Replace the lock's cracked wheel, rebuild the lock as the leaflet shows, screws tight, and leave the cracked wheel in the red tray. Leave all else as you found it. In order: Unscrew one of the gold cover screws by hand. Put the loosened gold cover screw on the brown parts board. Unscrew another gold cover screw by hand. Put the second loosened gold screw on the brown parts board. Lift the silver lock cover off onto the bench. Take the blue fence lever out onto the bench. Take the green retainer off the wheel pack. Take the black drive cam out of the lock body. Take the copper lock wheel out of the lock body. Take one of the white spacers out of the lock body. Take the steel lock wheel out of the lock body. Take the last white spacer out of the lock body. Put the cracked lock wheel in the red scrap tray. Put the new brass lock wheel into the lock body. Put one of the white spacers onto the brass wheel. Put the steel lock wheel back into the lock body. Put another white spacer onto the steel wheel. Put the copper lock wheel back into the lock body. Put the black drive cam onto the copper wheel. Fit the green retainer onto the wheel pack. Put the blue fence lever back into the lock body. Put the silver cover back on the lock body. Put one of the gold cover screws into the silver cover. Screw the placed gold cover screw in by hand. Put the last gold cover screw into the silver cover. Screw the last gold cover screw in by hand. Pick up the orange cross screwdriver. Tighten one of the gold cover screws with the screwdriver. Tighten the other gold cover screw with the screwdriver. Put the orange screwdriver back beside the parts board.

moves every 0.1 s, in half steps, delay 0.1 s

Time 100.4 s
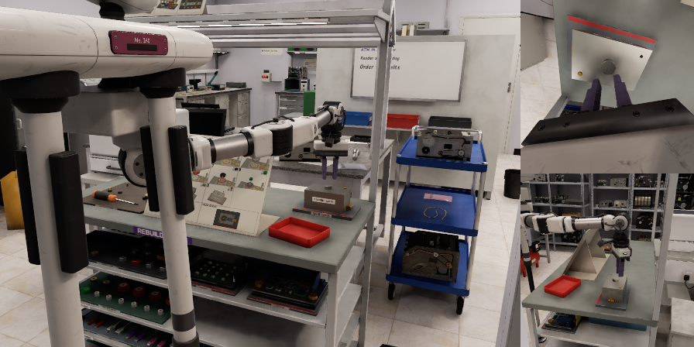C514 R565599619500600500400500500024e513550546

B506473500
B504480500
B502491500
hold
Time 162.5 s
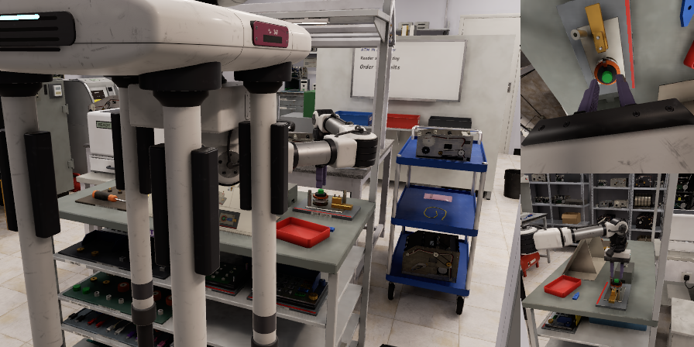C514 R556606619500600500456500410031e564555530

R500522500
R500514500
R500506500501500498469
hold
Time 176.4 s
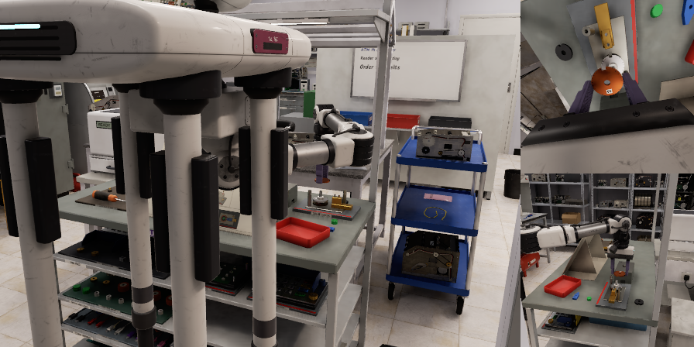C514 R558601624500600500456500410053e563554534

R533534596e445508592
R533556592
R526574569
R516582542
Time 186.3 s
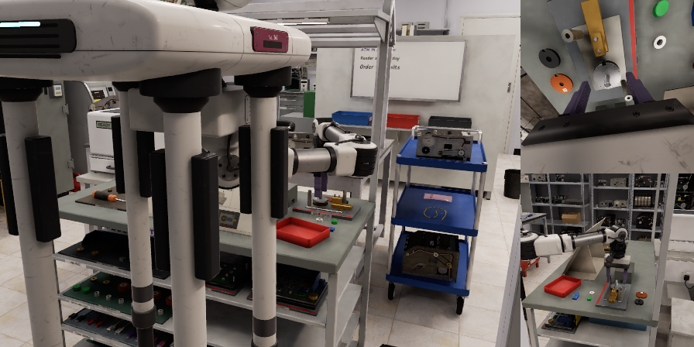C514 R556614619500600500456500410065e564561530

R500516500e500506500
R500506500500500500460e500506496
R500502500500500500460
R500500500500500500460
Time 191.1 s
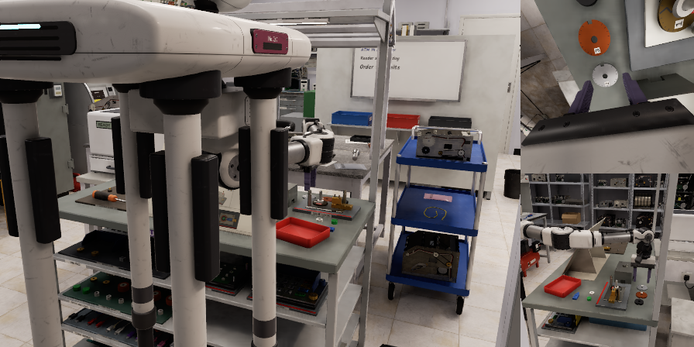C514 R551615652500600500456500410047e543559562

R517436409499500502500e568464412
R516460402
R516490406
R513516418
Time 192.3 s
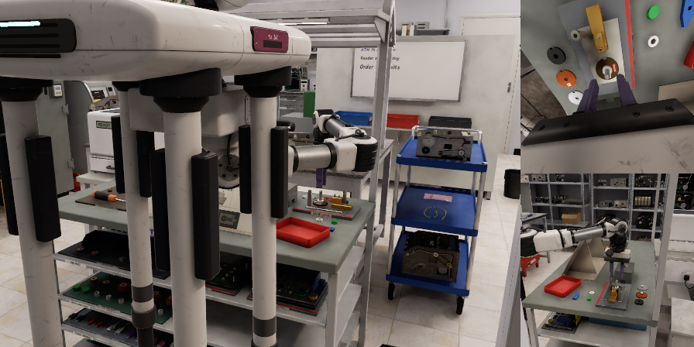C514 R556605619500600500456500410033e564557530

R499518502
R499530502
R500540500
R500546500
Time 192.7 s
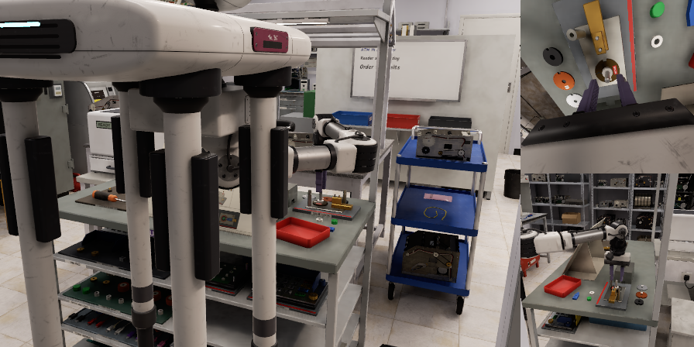C514 R556610619500600500456500410033e564558530

R500544500
R500534500
R500522500
R500510500
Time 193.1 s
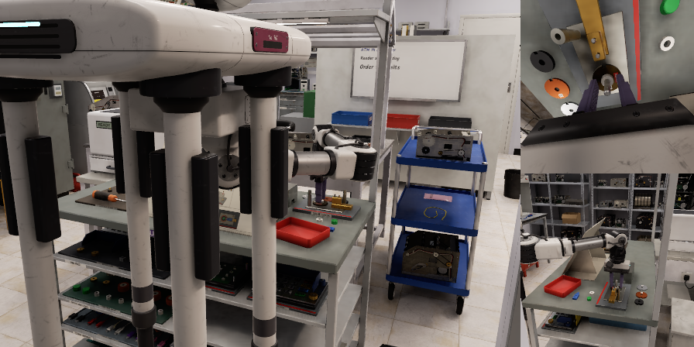C514 R556619619500600500456500410033e564563530

R500504500500500500467
hold
hold
hold
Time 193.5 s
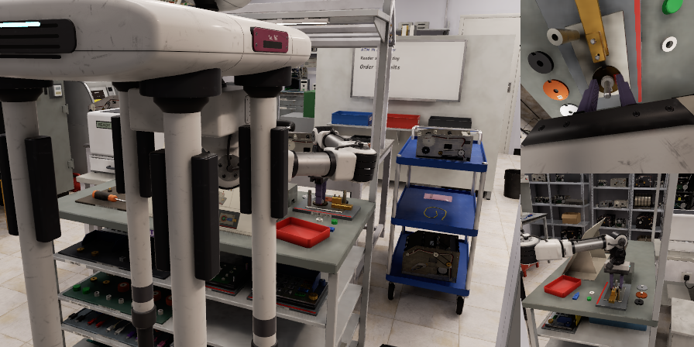C514 R556619619500600500456500410025e564564530

hold
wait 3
R500490500e501486503
R500476500
R500456500
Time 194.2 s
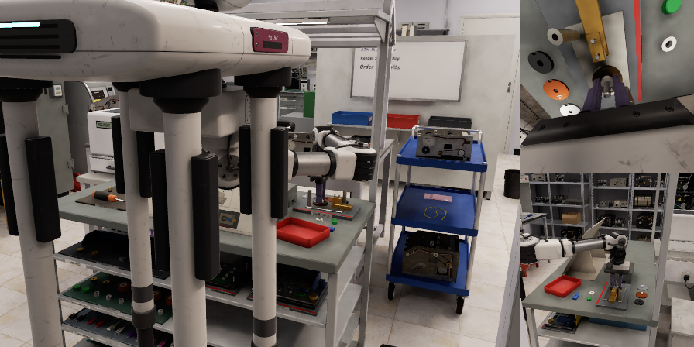C514 R556619619500600500456500410021e564563530

R500444500
R500440500
R498442499
R492454488e502472495
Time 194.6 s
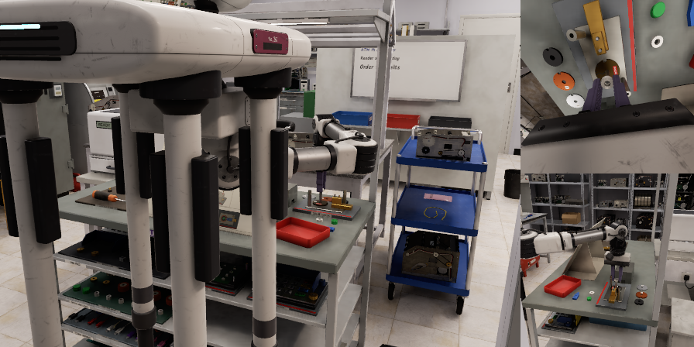C514 R556608619500600500456500410021e564558530

R484470473
R468492450
R452512432
R447534423e517522438
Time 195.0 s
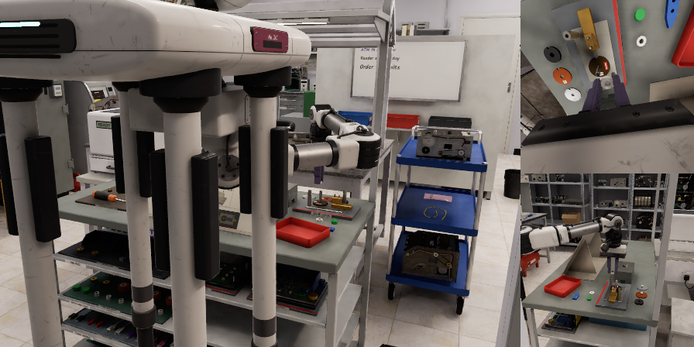C514 R552601613500600500456500410021e566554525

R449556424e514528440
R461574441e509540451
R474584464e503548469
R488578483e499538488
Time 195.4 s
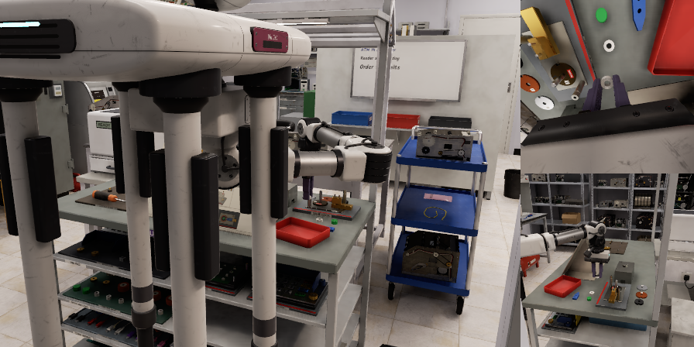C514 R541612598500600500456501410021e569561513

R496566494
R500542500
R500520500
R500508500
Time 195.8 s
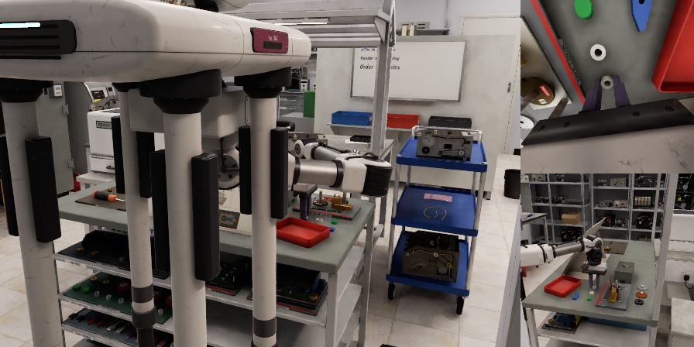C514 R540626596500600500456500410021e569568511

R500504500500500500512
hold
hold
R500504500
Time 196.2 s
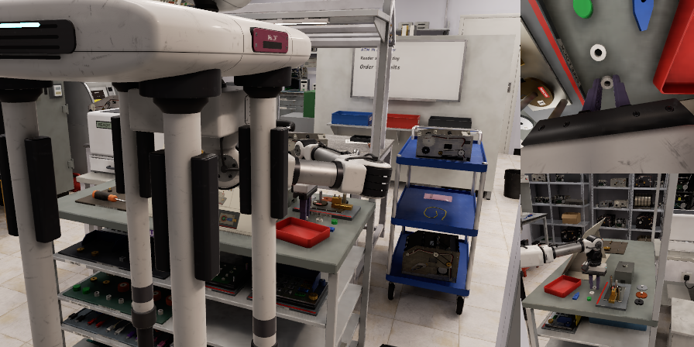C514 R540627596500600500456500410026e569569511

hold
hold
R500488500
R500472500
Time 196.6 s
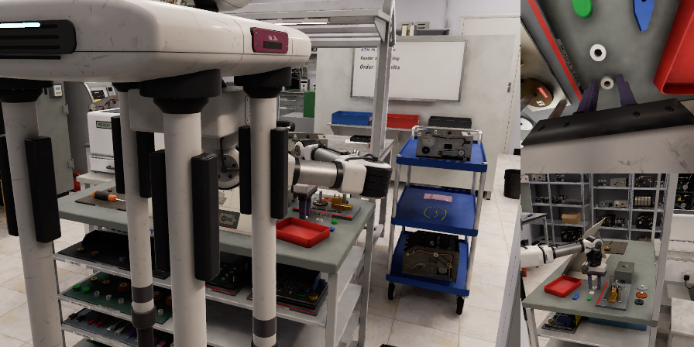C514 R540627596500600500456500410033e569569511

R500448500
R502432501500500500532e504462502
R508424510e502454510
R519426526e498458523
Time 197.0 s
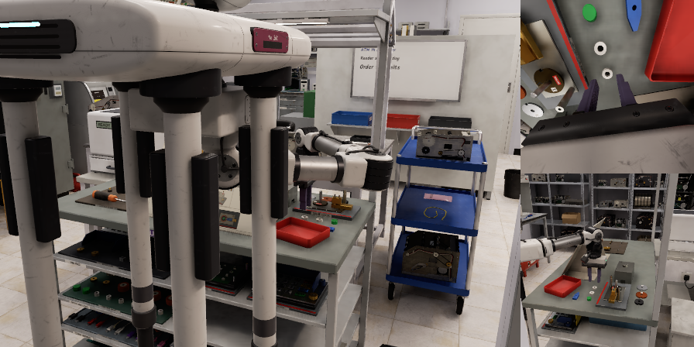C514 R540614596500600500456500410034e569564511

R534442551e494466541
R547462572e488476556
R552486579e484490561
R552502574e481492562
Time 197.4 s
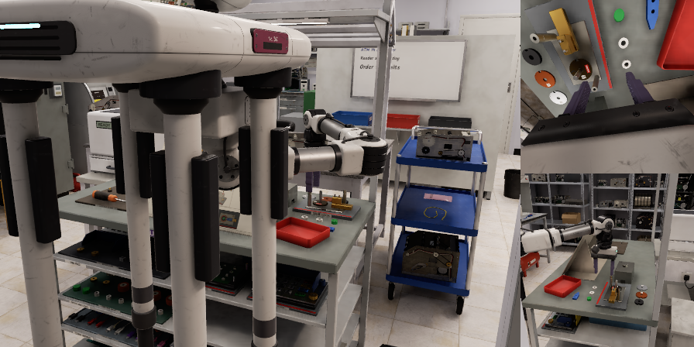C514 R548603608499600500456500410065e568556520

R540510558
R526510536
R512508517
hold
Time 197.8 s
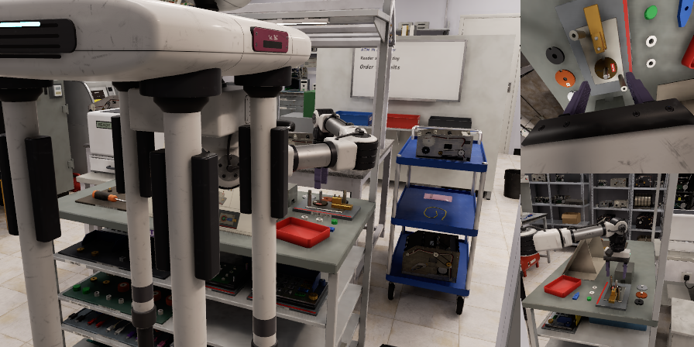C514 R556605619499600500456499410065e564556530

hold
hold
hold
R500510500
R500522500
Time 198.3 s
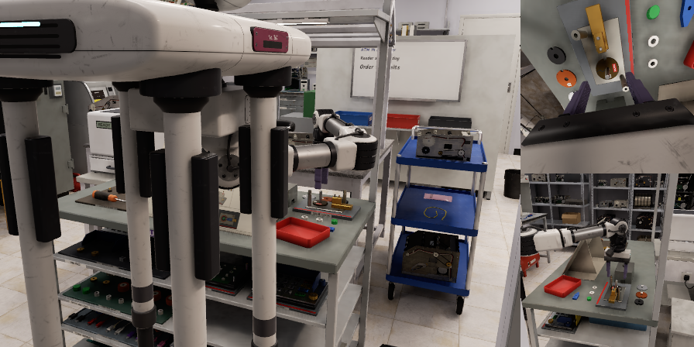C514 R556605619500600500456500410065e564556530

R500536500
R500546500
R501552498
R501548498e500518500
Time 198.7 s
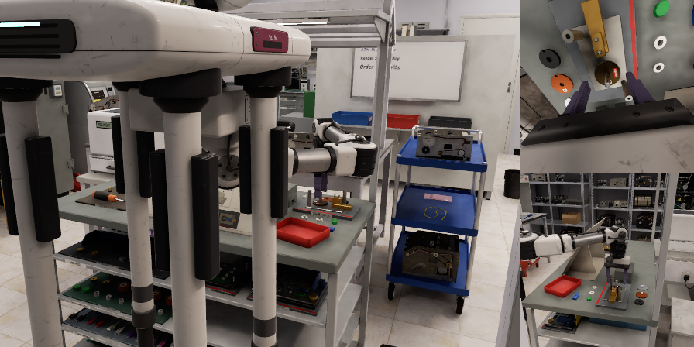C514 R556614619500600500456500410065e564560530

R498536499
R500522500
R499512502
R500506500500500500460
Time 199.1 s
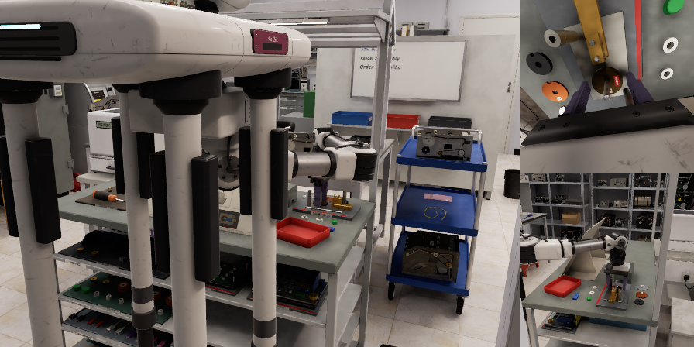C514 R556621619500600500456500410065e564564529

R500502500500500500460
R500500500500500500460
hold
hold
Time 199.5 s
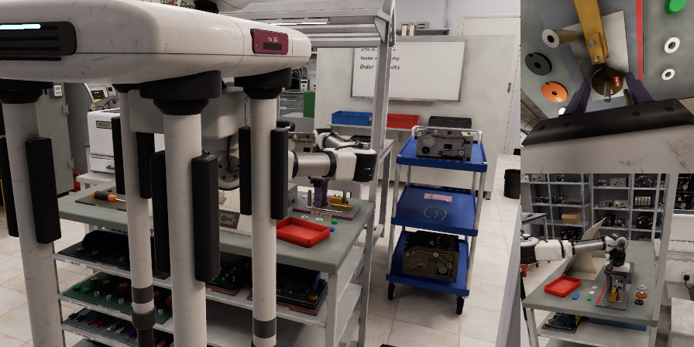C514 R556621619500600500456500410057e564564530

R500500500500500500490
R500500500500500500490
R500500500500500500490
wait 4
R500488500
R500474500
R500454500
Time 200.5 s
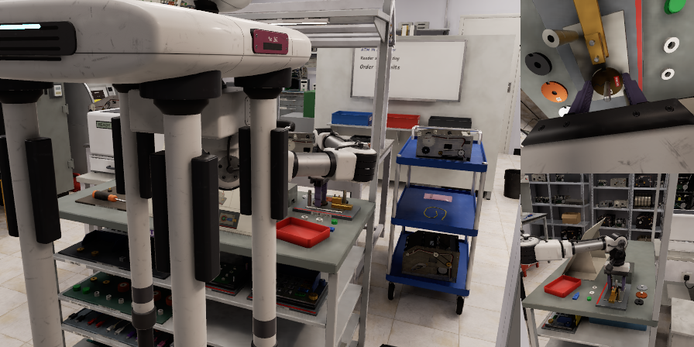C514 R556620619500600500456500410053e564564530

R500440500
R500434500e500460504
R499436497
R500450485
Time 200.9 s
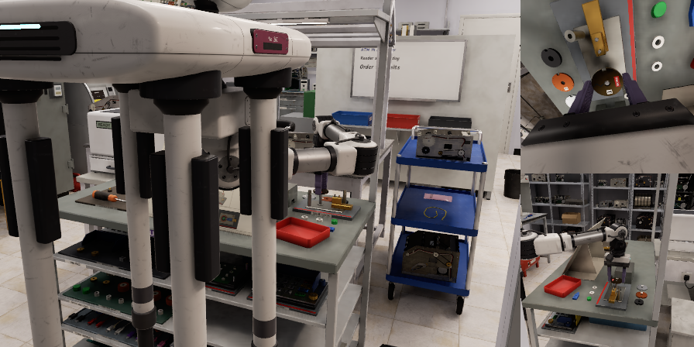C514 R556609619500600500456500410053e564558530

R503468469
R503486440500502500500
R502500413500504500500e524504419
R496514393e524510399
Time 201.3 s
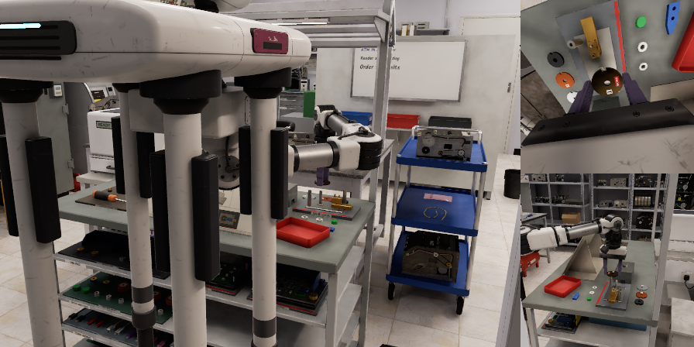C514 R556601611500600500456500410053e567555523

R488524381499504502500e517518389
R476534377e509528388
R467540380497504501500e501528391
R456542384497504501500e494532392
